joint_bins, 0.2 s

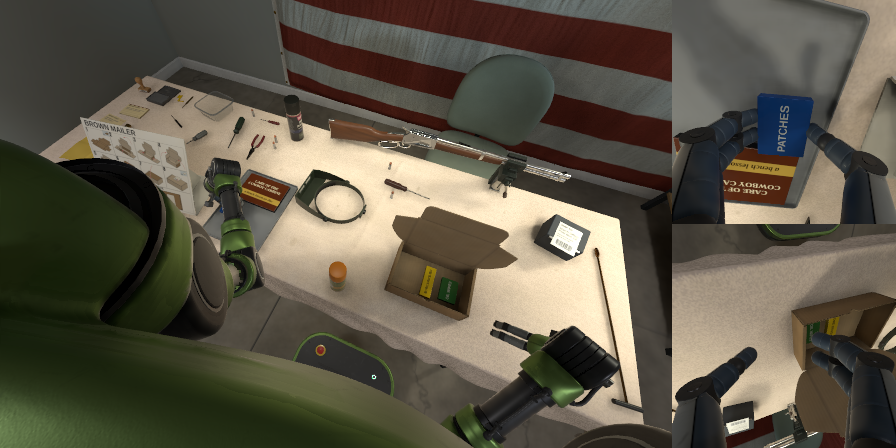R joints 29 -20 138 -15 -92 -115, 346 -341 914, 29 25 -92, 0 96 26, 60, tips 0 -39 145, 12 38 147, -12 38 146. L joints 43 18 76 -34 -70 -121, 439 630 795, 0 2 -100, -10 99 2, 48, tips 0 32 144, 12 -33 146, -12 -33 146. Torso joints 638. Base. Head 24 60. Camera 93 29 1627, 45 20 -87, 41 -91 0

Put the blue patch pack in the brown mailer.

128 128 128 128 128 128 121 128 128 128 128 128 128 128 128 128 112 117 158 126 105 115 66 128 128 128 128 128 128 128 128 128 128 128 128 128 128 128
